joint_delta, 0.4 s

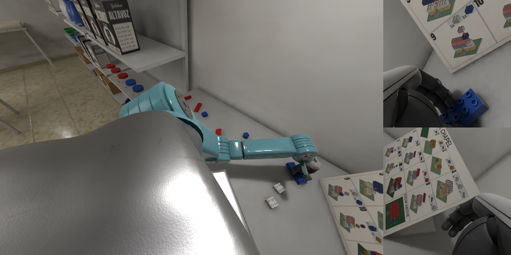R joints 90 77 -80 125 -111 61 -145, 469 -300 238, 0 0 -100, 96 29 0, 51, tips 15 14 124, 21 80 125, 4 79 125. L joints 35 13 -19 81 14 -67 9, 600 199 24, 0 0 -100, -99 13 0, 25, tips 15 -27 124, 24 -67 125, 6 -67 125. Torso joints 291. Base. Head 78 49. Camera 91 77 584, 14 65 -75, 98 -21 0

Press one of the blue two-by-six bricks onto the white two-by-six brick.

R500500500501500500501501t500499500i500500500m500500500 L504524517602521400508485t503470488i498517495m499515494 B500500500
